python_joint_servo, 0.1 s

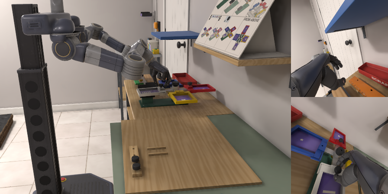R joints 13 74 -81 88 37 -95 84, 539 -16 108, 0 0 -100, 97 -25 0, 28, tips 14 25 124, 24 68 125, 6 69 125, -9 42 56, -22 42 51. L joints 64 90 -114 104 9 -82 137, 562 434 158, 60 28 -75, -28 -80 -52, 33, tips 15 -23 124, 24 -71 125, 7 -71 125, -10 -41 66, -21 -39 60. Torso joints 534. Base. Camera 228 -1477 517, 14 94 -31, 99 -16 -2
right.servo_j([0.220, 1.296, -1.421, 1.540, 0.640, -1.660, 1.461])
right.gripper.move(0.028)
right.move_thumb(0.014, 0.025, 0.124)
right.move_index(0.024, 0.068, 0.125)
right.move_middle(0.006, 0.069, 0.125)
right.move_ring(-0.009, 0.042, 0.056)
right.move_little(-0.022, 0.042, 0.051)
left.servo_j([1.117, 1.574, -1.981, 1.810, 0.151, -1.433, 2.384])
left.gripper.move(0.033)
left.move_thumb(0.015, -0.023, 0.124)
left.move_index(0.024, -0.071, 0.125)
left.move_middle(0.007, -0.071, 0.125)
left.move_ring(-0.010, -0.041, 0.066)
left.move_little(-0.021, -0.039, 0.060)
torso.move(0.534)
base.move(0.000, 0.000, 0.000)

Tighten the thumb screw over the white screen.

right.servo_j([0.386, 1.292, -1.441, 1.623, 0.753, -1.357, 1.013])
right.gripper.move(0.029)
right.move_index(0.024, 0.069, 0.125)
right.move_ring(-0.010, 0.041, 0.059)
right.move_little(-0.022, 0.041, 0.054)
left.servo_j([1.118, 1.573, -1.982, 1.808, 0.150, -1.431, 2.385])
left.gripper.move(0.034)
left.move_thumb(0.014, -0.023, 0.124)
left.move_index(0.024, -0.070, 0.125)
